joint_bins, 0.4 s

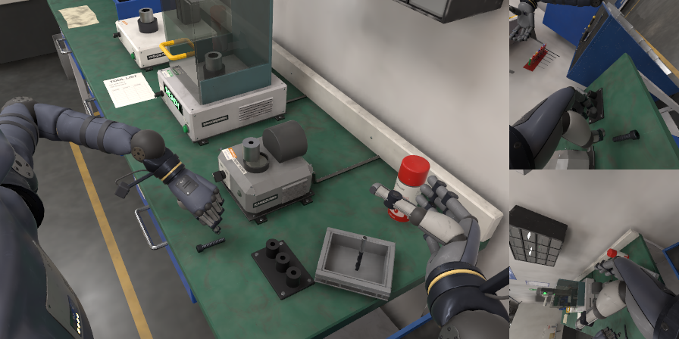R joints 51 36 -6 103 -91 71 -88, 566 -166 445, 0 100 8, 93 4 -38, 96, tips 15 -12 123, 21 106 124, 4 106 125, -13 107 122, -28 104 102. L joints 27 75 -41 131 82 -39 -35, 418 191 100, 32 -12 -94, -25 95 -20, 20, tips 15 -22 124, 16 -71 125, 7 -44 74, -10 -40 66, -21 -39 59. Torso joints 707. Camera 201 -424 834, 36 66 -66, 88 -48 0

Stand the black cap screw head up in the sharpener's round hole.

128 128 128 128 128 128 128 255 128 128 128 128 128 128 128 128 128 128 128 128 128 128 128 108 151 119 145 101 151 91 53 128 128 128 128 128 128 128 128 128 128 128 128 128 128 128 128
